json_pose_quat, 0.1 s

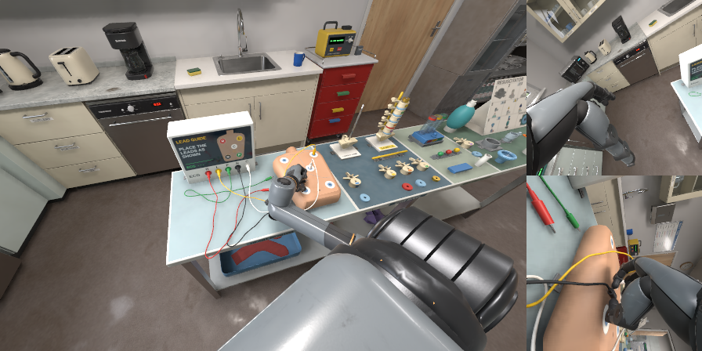R 424 -471 79, -21 -67 -71, 84 -49 22, 9, tips 17 28 108, 25 64 109, 6 44 75, -13 40 67. L 521 295 598, 0 0 -100, -100 0 0, 96, tips 17 13 122, 29 -106 123, 6 -107 125, -18 -107 121. Base. Head -36 47. Camera 114 -47 662, 55 -40 -74, -59 -81 0
{"right": {"position": [0.424, -0.471, 0.079], "rotation": [0.271, 0.821, 0.425, -0.267], "gripper": 0.009, "thumb": [0.017, 0.028, 0.108], "index": [0.025, 0.064, 0.109], "middle": [0.006, 0.044, 0.075], "ring": [-0.013, 0.040, 0.067]}, "left": {"position": [0.521, 0.295, 0.598], "rotation": [0.000, 0.707, -0.707, 0.000], "gripper": 0.096, "thumb": [0.017, 0.013, 0.122], "index": [0.029, -0.106, 0.123], "middle": [0.006, -0.107, 0.125], "ring": [-0.018, -0.107, 0.121]}, "base": [0.000, 0.000, 0.000], "head": [-0.625, 0.828]}

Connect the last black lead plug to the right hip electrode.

{"right": {"position": [0.425, -0.471, 0.078], "index": [0.026, 0.064, 0.109]}}
